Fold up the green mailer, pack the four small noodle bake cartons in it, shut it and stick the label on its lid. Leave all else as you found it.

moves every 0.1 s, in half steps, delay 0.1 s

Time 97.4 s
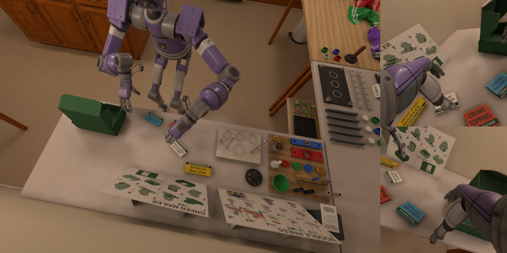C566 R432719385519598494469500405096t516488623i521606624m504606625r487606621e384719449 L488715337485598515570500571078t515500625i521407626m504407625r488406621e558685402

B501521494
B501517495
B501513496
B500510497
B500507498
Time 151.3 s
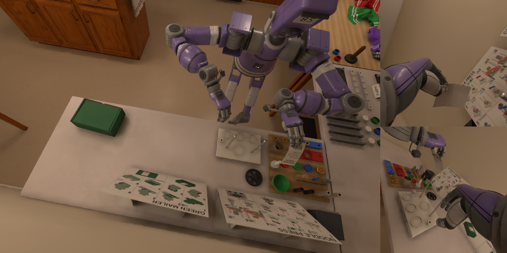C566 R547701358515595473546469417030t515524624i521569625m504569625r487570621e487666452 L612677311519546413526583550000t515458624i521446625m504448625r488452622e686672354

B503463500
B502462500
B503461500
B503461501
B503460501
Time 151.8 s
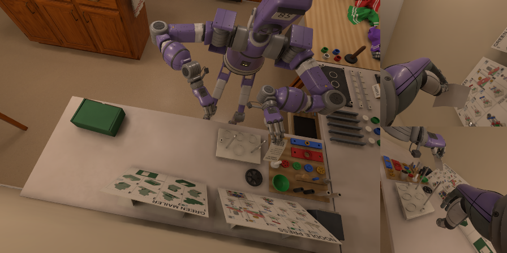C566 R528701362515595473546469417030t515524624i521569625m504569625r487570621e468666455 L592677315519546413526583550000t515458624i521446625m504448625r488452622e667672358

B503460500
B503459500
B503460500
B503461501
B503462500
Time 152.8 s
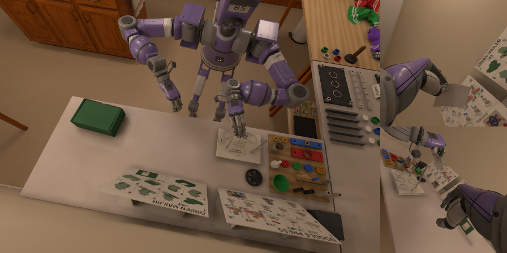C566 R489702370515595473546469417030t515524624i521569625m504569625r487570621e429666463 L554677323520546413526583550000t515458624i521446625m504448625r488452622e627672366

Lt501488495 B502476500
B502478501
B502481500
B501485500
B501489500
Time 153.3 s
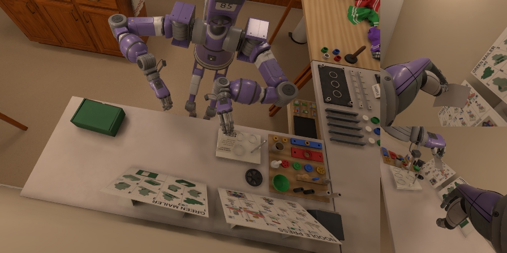C566 R477702372515595473546469417030t515524624i521569625m504569625r487570621e417666465 L542677325520546413526583550000t515458623i521446625m504448625r488452622e615672368

B500492500
B500495500
hold
B500498501
B499496501
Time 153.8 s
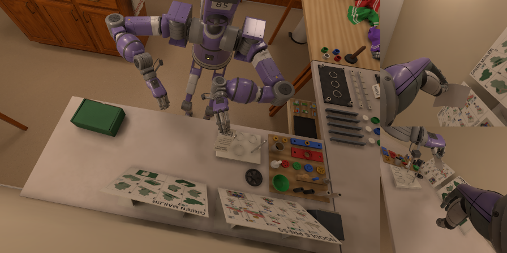C566 R475702373515595473546469417030t515524624i521569625m504569625r487570621e413666466 L539677326520546413526583550000t515458623i521446625m504448625r488452622e611672369

B499493501
B498490501
B498487502
B497484503
B497482503
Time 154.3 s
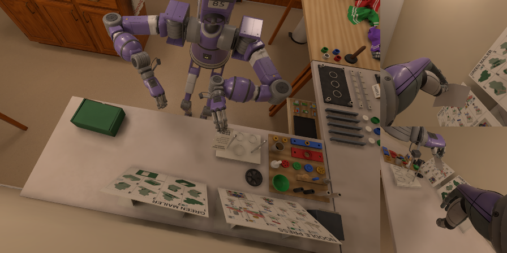C566 R471702374515595473547469417030t515524624i521569625m504569625r487570621e409666467 L536677328520546414525583550000t515458623i521446625m504448625r488452622e608672371

B496480503
Lt500489496 B496478504
B495476505
B495474505
B495472504
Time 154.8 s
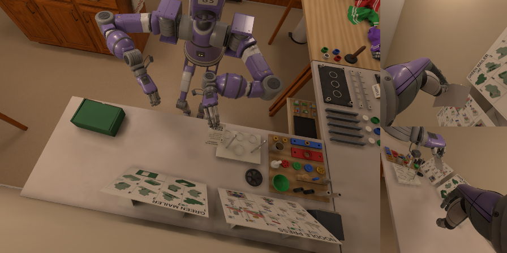C566 R462702378515595473548469418030t515524624i521569625m504569625r487570621e400666470 L528677333522546414525583550000t515458624i521446625m504448625r488452622e600672377

B495470505
B494468506
B494466506
B493465506
B493464506
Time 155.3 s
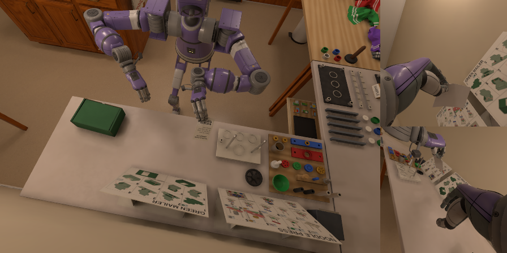C566 R449702384516595474549469419030t515524624i521569625m504569625r487570621e385666475 L515677340523546414524583551000t515458624i521446625m504448625r488452622e587672385

B493462506
B493461506
B493460507
B493459507
B492459507
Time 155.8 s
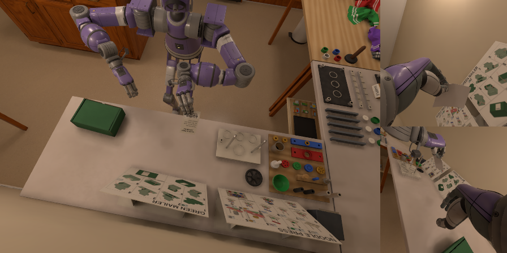C566 R432702391516595474551469420030t515524624i521569625m504569625r487570621e367666480 L500677348525546415523583551000t515458624i521446625m504448625r488452622e571672395

B492459507
B492459507
B493458508
B493458507
B493458507
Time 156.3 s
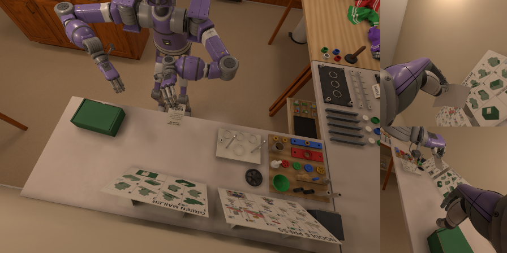C566 R415701397517595474553469421030t515524624i521569625m504569625r487570621e347666485 L483677357527546416521583552000t515458624i521446625m504448625r488452622e553672405

B492459507
B492460507
B492460507
B493462507
B494463507
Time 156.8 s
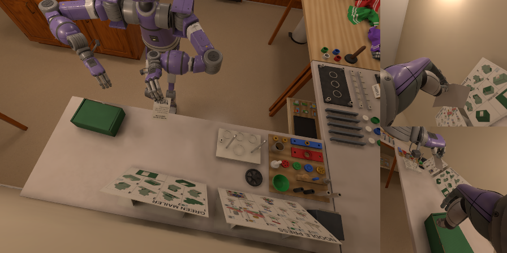C566 R397702404518595475555469423030t515524624i521569625m504569625r487570621e326666489 L466677365530546416520583552000t515458624i521446625m504448625r488452622e535672415

B494464506
B493464506
B493466506
B494468505
B495470505
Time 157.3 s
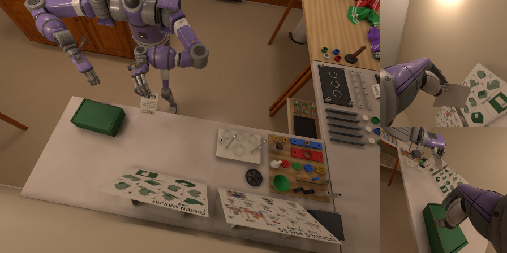C566 R381702409519595475557469424030t515524624i521569625m504569625r487570621e309666493 L452677372532546417519583553000t515458624i521446625m504448625r488452622e519672424

B495471505
B495474505
B495476504
B496478504
B496480503
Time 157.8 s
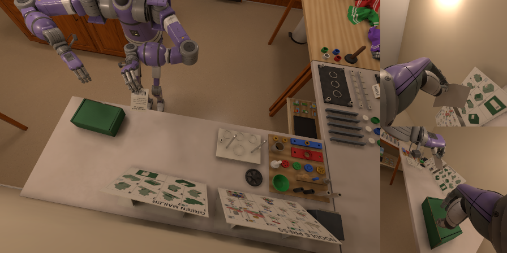C566 R369702412519595475558469425030t515524624i521569625m504569625r487570621e295666495 L441677376533546417518583553000t515458624i521446625m504448625r488452622e506672430

B497482503
B497485502
B498488502
B498490502
B499493502
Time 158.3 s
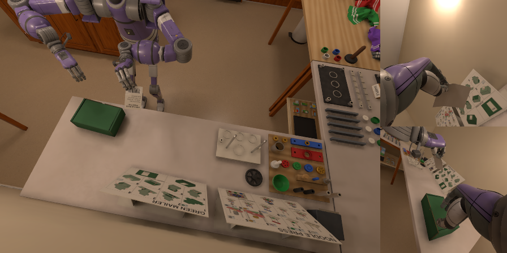C566 R362702414519595476559469425030t515524624i521569625m504569625r487570621e287666497 L434677379534546418517583553000t515458624i521446625m504448625r488452622e498672433

B499495501
hold
hold
hold
R469504447502486508500r500497500 L431522501500510492500
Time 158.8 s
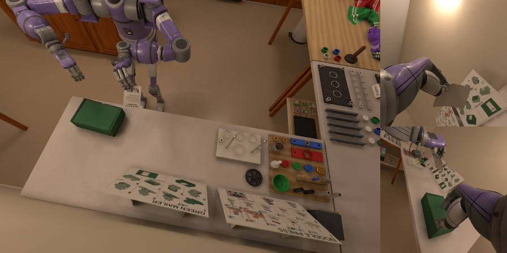C566 R361702415519595476559469426030t515524624i521569625m504569625r487570621e285666497 L433677379534546418517583553000t515458624i521446625m504448625r488452622e497672434

R437508396501472516500t501508498i500496499m500497499 L360544503499520482500e389518452
R429510375501466518500t500502500i500498500m500498500r500499500 L329558502498522478500e367522453
R442508389501470518500t500507498i500496499m500498499r500499500 L346552503498520480500e378520469
R460506410501472516500t501517495i500490497m500495498 L363552508501520482500e391524482
R476508427501476514500t500501500i500499500m500499500 L381550505499518484500e403520492
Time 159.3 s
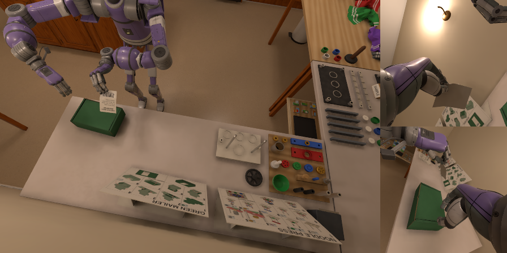C566 R347704390512598482578480441021t515530623i521566625m504567625r487567621e290667480 L398688380528540413537579548000t515458624i521446625m504448625r488452622e472676425

R486512438499478515500t501507499i500496500m500497500 L391552503499518486500e416522500
R496512446499480515500t499489503i500506502m500503501 L403550503500516488500e425520504
R507510450500482512500t499492502m500502501 L421548503500512490500
R517512452500482512500 L442546503500510492500
R528512454500484512500t500496501 L459546500
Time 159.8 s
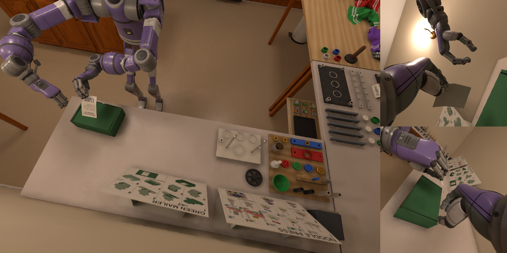C566 R345706376505599484589488456020t515531623i521565625m504566625r487567621e301668462 L374700381522537410551574543000t515458624i521446625m504448625r488452622e450682425

R536514456500484510500 L471548499502504498500
R547514458500486508500 L486548501
R556514463500488508500 L496544503500502500500e493518507
R568514464499490506500 L503542506e495516507
R574518471501492506500 L504538509498502500500e497518507
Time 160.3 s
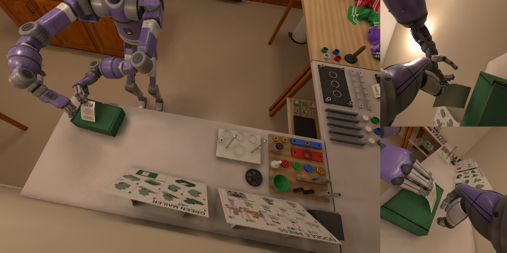C566 R357710364498599484596497471025t515527624i521567625m504567625r487567621e316668448 L368713381519536409555573541000t515458624i521446625m504448625r488452622e444689428

R563528490501496504500 L505540517496500501500
R549538509 L506538521496500501500e501538514
R534544528 L504538522496500501500e505546517
R526546538 L503536518496500501500
R517550537e469518520 L503526507
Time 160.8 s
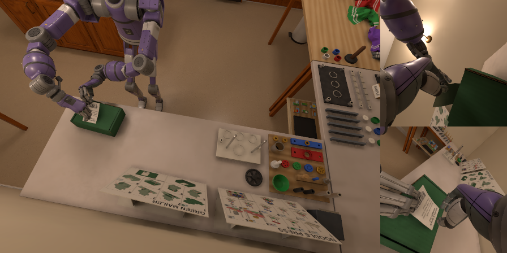C566 R370718364497599485596499473025t515527624i521567625m504567625r487567621e323671444 L369722385519534408554574539000t515458624i521446625m504448625r488452622e444697431

R510550533
R506544519 L499502496
R501534506 L497502496
R500522500 L499502496
R498520500 L499502496
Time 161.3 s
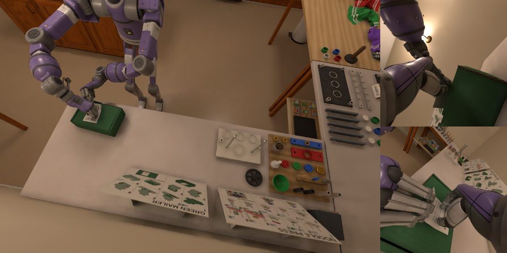C566 R373728370497599484596498473025t515526624i521566625m504567625r487567621e318675447 L369725386519533408554575538000t515458624i521446625m504449625r488451622e444700432

R498520500
Ri501502501 Lt499489495m501507496r500503498
L500498498
Rt501501500i501503501
Ri501503502 Lt499491497i500507497m500504498r500501500
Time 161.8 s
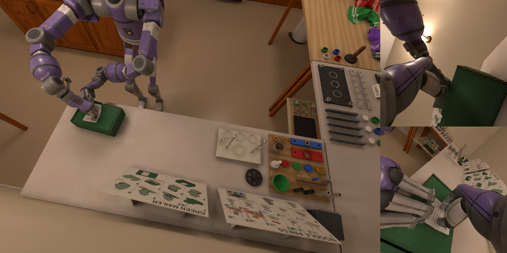C566 R373728370498599484596498473025t514526624i521565625m504567625r487567621e318676447 L369726385519533408554575538000t516459623i521446625m505449625r487453621e444700432

Ri501504502 Lt500497499i500502499m500501499r501500500
Rt501502501 Lt500501500i500499500m500499500r500499500
Li500498500m500498500r500498500
Rt501502500i501505501 Lt499501500i500497500m500498500r500497500
L500498500t498501499i500497500m500497500r500496500
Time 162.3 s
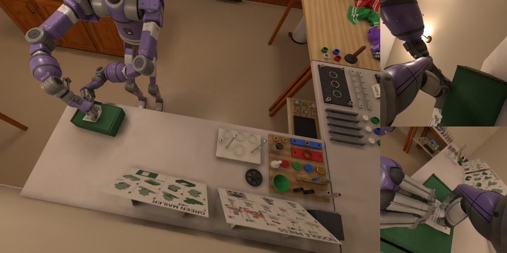C566 R373728370497599484596498473024t515527625i521566626m504567625r487567621e318676447 L369726385519533408554575538001t518462624i521445625m504448625r487451621e444700432

Lt497504499i500494500m500493500r500492500
Rt501501500i500505501 Lt497506499m500491500r500492500
Lt496507500r500490500
Lt496507501i500498501
Lt498502501
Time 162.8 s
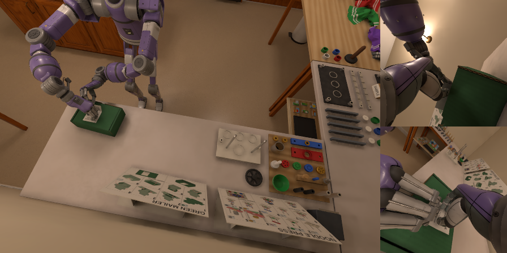C566 R373728370497599484596498473024t515527625i521566626m504567625r487567621e318676447 L369725385519533408554575538015t515469624i521439625m504438625r488440621e444699432

Ri500506501 L500500502t500499500
L500496508
L499492516
L499490525t501499500e503510506
Rt502500500i501506501 L498492533e506522511
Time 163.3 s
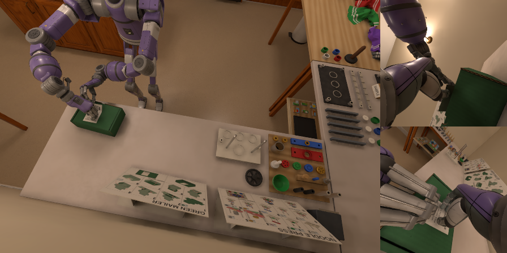C566 R373728370497599484596498473024t515527625i521566625m504567625r487567621e318676447 L369724388519533408554575538016t514469624i521438626m504438625r488438621e444699432

L499494535e505528515
L501496524e504520511
hold
hold
hold
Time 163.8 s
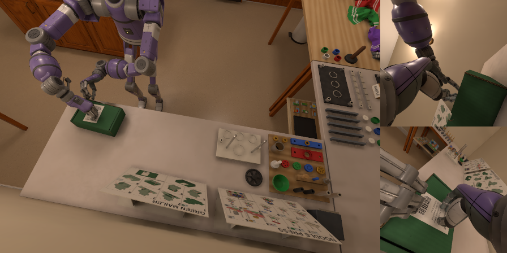C566 R373728370497599484596498473024t515527624i521566625m504567625r487567621e318675447 L369722394519533408554575538016t515469624i521438626m504438625r488438621e445704435

Rt502499500
Ri501506501
L497502496
hold
Ri500507501
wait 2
R500500498 L525488515t500506500i500494499m500494500r500494500e529514503
R498488492 L549474531t500512500i500488499m500488500r500488500e556528507
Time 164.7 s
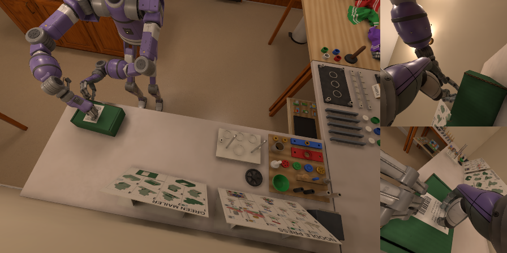C566 R373728370497599484596498473025t515527624i521567625m504567625r487567621e318675447 L369722394519533408554575538016t515469624i521438626m504438625r488437621e445704435

R495486474 L560470525i500489500e568534513
R494494460t499500500i500497500 L556472505500500502500e566526516
R494514471i500495500 L555476491505500503500e563510508
R497524486i500495499 L558478485507500507500e563494500
R500520498t499500500 L560478482512500512500e565484498
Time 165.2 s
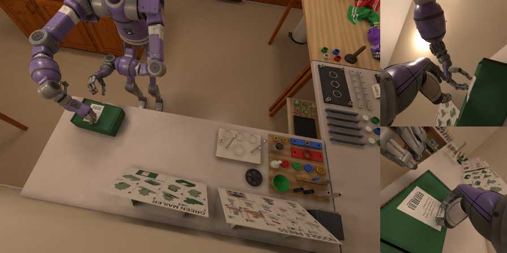C566 R372728364497599485596498473026t516527624i521569626m504567625r487567621e324675444 L384715397518536409553575540039t515480624i521426625m504426625r488426621e461710437

R496520501i500498500r500501500 L561478478519500515500e567482499
Ri500499500 L564478473524500518500e574480502
R496518501t500506499i500497499m500498499 L568480473529500521500e579476507
R496506499t501511498i500494499m500497499 L572480470533502524500e584470512
R497492507t501514497i500492499m500496499 L572484470537502525500e587466518
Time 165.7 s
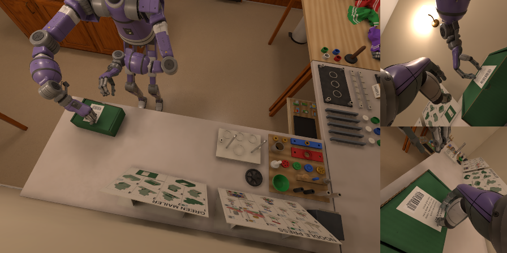C566 R372728364497599484596498473024t515527624i521568625m504566625r487568621e324676444 L401710392510556418542572555040t515481624i521426625m504426625r488426621e480705438

R505482538i500493499 L572486470538502527500e586462524
R514478573t499491502i500504501m500503501 L573484468541502531500e587454530
R518496592t499488503i500506501 L573488468541502531500e584452535
R518510582 L568492471538502527500e572456535
R512524551 L543496479524500518500e547472523
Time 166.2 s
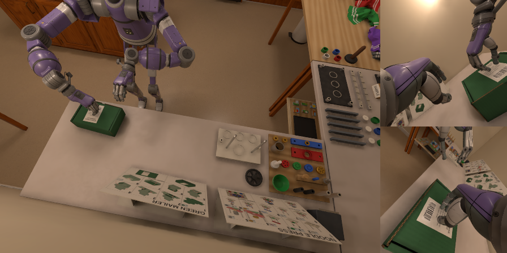C566 R375726379497599484596499473022t515529624i521566625m504566625r487568621e314673450 L419707385490581443526557578040t515481624i521426625m504426625r488426621e502694444

R503526518 L515500493
R498522502 L500502500502500502500
R498514498
hold
hold
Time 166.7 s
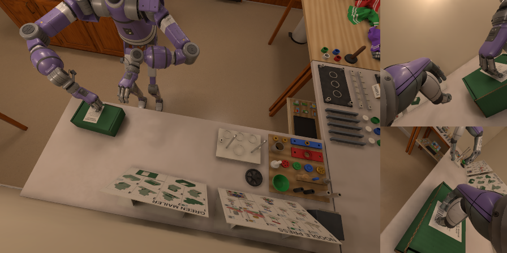C566 R376729383497599484596499473025t515527624i521567625m504567625r487568621e310674453 L422707384485585449523553582040t515481624i521426625m504426625r488426621e508690447

R498500498
R494484501
R476454513 L500500498
R454434525
R439440534500502498500e454472546
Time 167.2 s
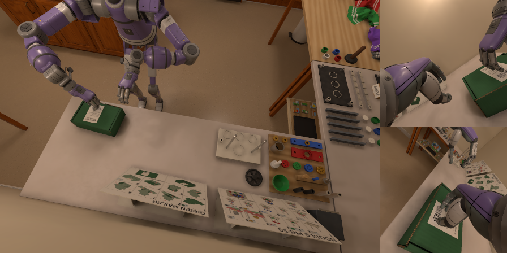C566 R373723385497599484596499473025t515527625i521567625m504567625r487568621e308673455 L422707383485585449523553582040t515481624i521426625m504426625r488426621e508690447

R432458540502506498500e450478557
R428472540503518493500e449484563
R424482541504530489500
R419486542505544485500
R417488545507554482500
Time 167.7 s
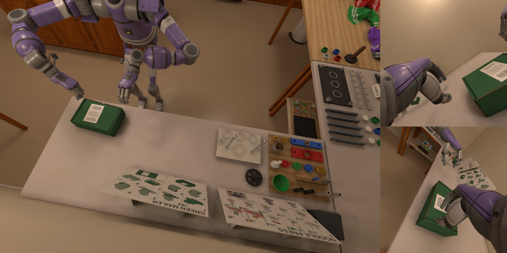C566 R354714395500599486590494458025t515527625i521567625m504567625r487568621e295668471 L422707383485585449523553582040t515481624i521426625m504426625r488426621e508691447

R417492545506560480500
R428496538507558482500
R454498525506538487500
hold
hold
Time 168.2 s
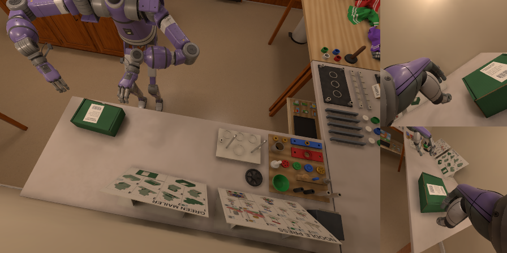C566 R338712405509599489562486423025t515527625i521567625m504567625r487568621e285667494 L422707383485585449523553582040t515481624i521426625m504426625r488426621e508691447

hold
hold
hold
L500498502
hold
hold
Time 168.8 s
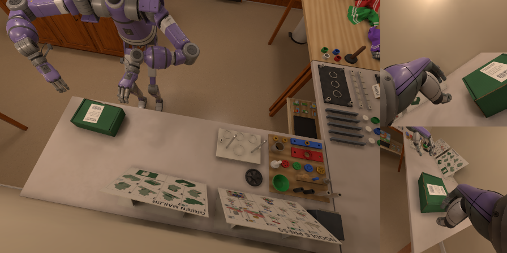C566 R338712405509599489563486423025t515527625i521567625m504567625r487568621e285667494 L422707383485585449523553582040t515481624i521426625m504426625r488426621e508691447

hold
hold
hold
hold
hold
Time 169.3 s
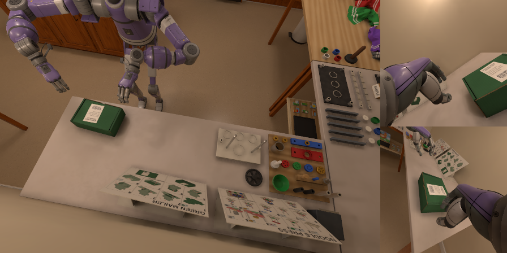C566 R338712404509599489563486424025t515527625i521567625m504567625r487568621e285667494 L422707383485585449523553582040t515481624i521426625m504426625r488426621e508690447

hold
hold
hold
hold
hold
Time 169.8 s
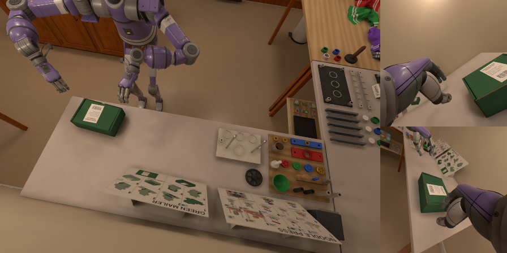C566 R338712405509599489563486424025t515527625i521567625m504567625r487568621e285667494 L422707383485585449523553582040t515481624i521426625m504426625r488426621e508690447

done
